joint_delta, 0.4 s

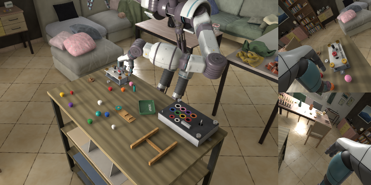R joints 114 98 -60 138 -97 99 -119, 419 -459 1312, -1 0 -100, 90 -44 -1, 119, tips 21 -14 152, 30 130 154, 6 130 155. L joints 83 53 -68 117 87 -62 -15, 592 91 1039, -1 0 -100, -28 96 0, 20, tips 22 -29 153, 23 -86 155, 9 -54 93. Torso joints 516. Base. Camera 1390 1165 1862, -52 -61 -60, -76 65 0

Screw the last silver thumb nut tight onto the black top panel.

R499500499500500498500500i500500500 L517375470425459499515501t500500500i500500500m500501500 B500500500
